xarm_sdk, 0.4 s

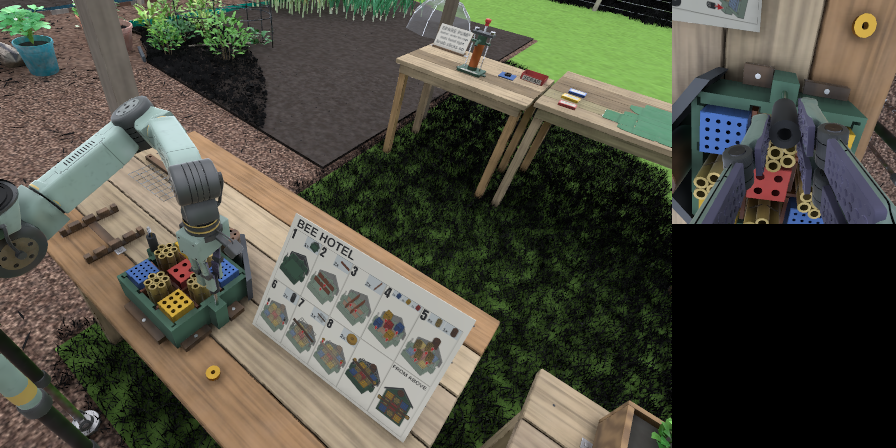R 472 -314 175, -1 0 -100, -98 -17 1, 20. Base. Camera 207 -786 821, 61 41 -68, 63 -77 10
arm.set_servo_cartesian([471.6, -314.4, 175.2, 179.7, 0.2, -79.9])
arm.set_gripper_position(142)
base.move(0.0, 0.0, 0.0)

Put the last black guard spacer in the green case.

arm.set_servo_cartesian([471.8, -314.1, 131.0, 179.6, 0.1, -79.9])
arm.set_gripper_position(113)
